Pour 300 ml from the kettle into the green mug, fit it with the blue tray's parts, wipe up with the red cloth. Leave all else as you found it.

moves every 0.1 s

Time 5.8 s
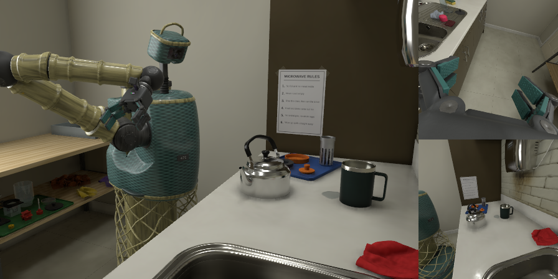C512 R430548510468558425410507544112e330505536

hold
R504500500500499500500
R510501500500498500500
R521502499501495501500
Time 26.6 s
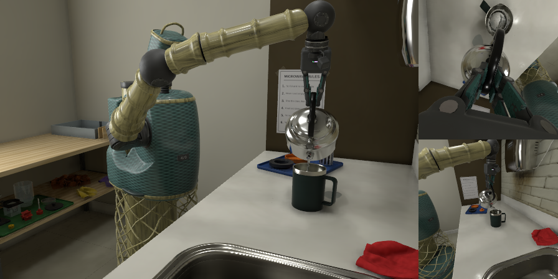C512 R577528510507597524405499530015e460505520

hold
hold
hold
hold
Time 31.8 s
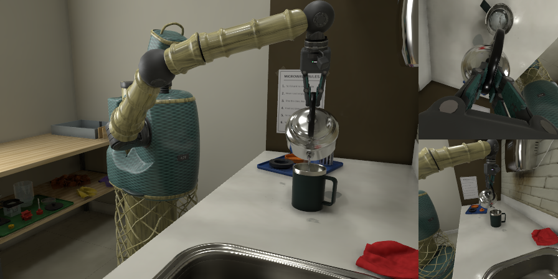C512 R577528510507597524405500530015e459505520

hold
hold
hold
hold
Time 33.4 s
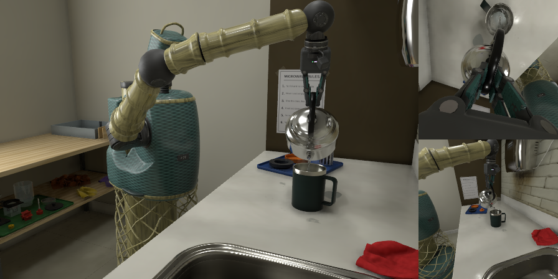C512 R577528510507597524405500530015e459505520

hold
hold
hold
hold
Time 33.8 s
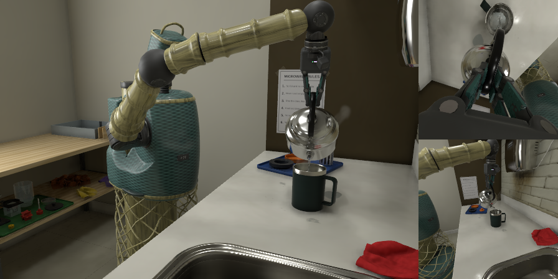C512 R577528510507597524405500530015e459505520

hold
hold
hold
hold
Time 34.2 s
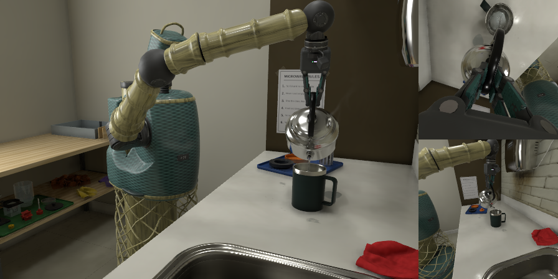C512 R577528510507597524405500530015e459505520

hold
hold
hold
hold
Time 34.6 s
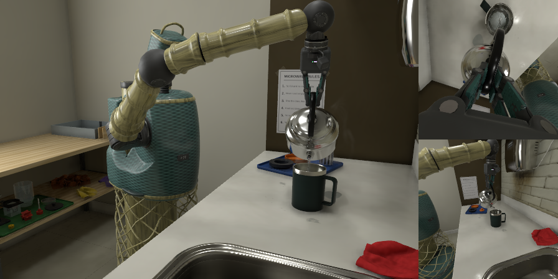C512 R577528510507597524405500530015e459505520

hold
hold
hold
hold
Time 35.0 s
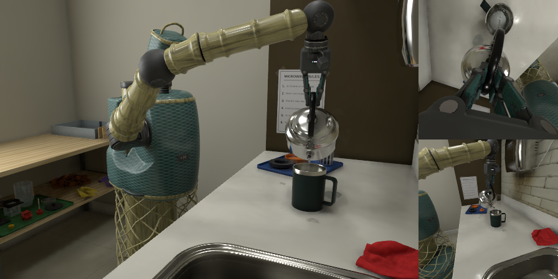C512 R577528510507597524405500530015e459505520

hold
hold
hold
hold
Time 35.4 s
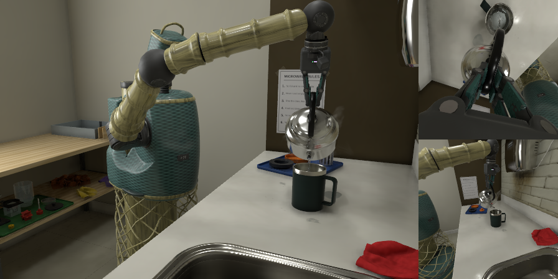C512 R577528510507597524405500530015e459505520

hold
R500498501
R500499503499500500500
R501499507497500501500
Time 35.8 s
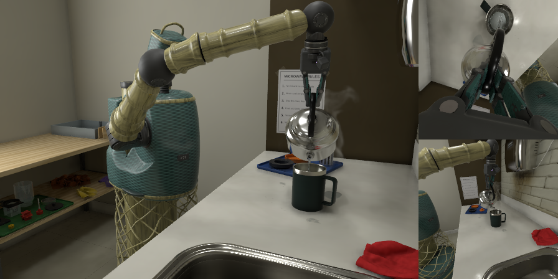C512 R577528511507597522405500530015e459504520

R503499513493500502500
R506501518490500503500
R507504522487500505500
R507505524486500505500
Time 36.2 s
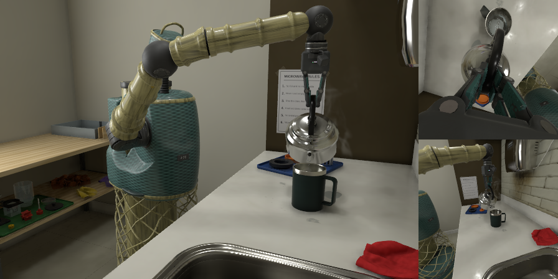C512 R580531518501600503405500530015e461498526

R507507524485500505500
R507508523484500505500
R507509523484500505500
R506511525485501505500
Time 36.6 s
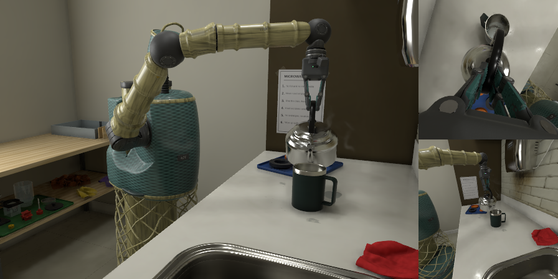C512 R583536528493597478405500530015e466490536

R499514526487504506500e511488523
R491515526489506505500e506488520
R480516524491510505500e498487515
R470517520493514504500e492486510
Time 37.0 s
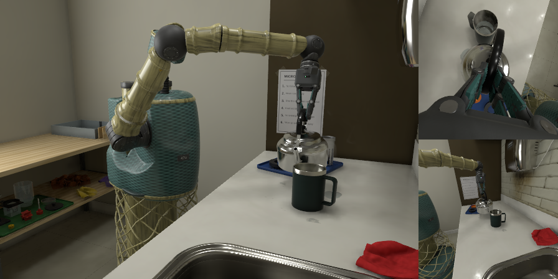C512 R578543537484592465408499539015e468485545

R463520512495516504500e488488504
R461520503495517504500e485491500
R462520492495517504500e486494497
R465520484495516504500e488496495
